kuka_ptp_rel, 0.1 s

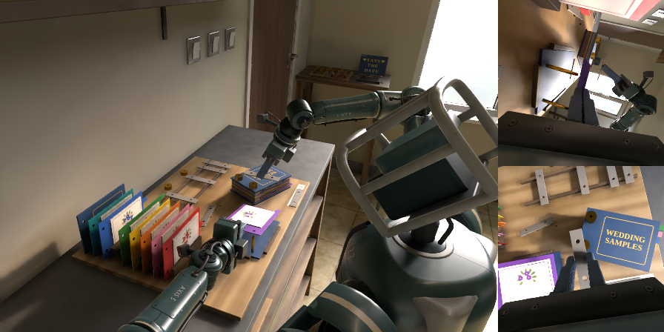R joints 141 35 -124 103 -65 63 35, 499 -135 123, 39 15 -91, 37 -93 0, 21. L joints 117 66 -121 135 -11 2 14, 399 59 82, 38 -90 -22, 9 -20 98, 1. Torso joints 220. Base. Camera -79 580 625, 59 -66 -47, -73 -68 4

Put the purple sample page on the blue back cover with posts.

R: GRIP(0.0)
L: PTP_REL {A1 -1.94, A2 0.03, A3 1.05, A4 -0.30, A5 -0.41, A6 -0.05, A7 -0.61}
L: GRIP(0.3)
